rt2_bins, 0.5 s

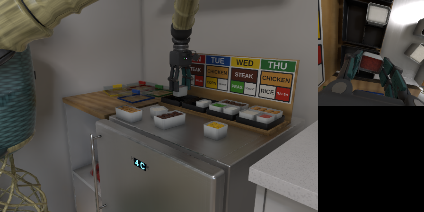R 747 -82 96, 0 0 -100, -100 -6 0, 56. Base. Camera 76 -925 315, 53 80 -27, 83 -56 -1

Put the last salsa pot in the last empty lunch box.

0 131 130 121 127 128 145 132 128 128 128
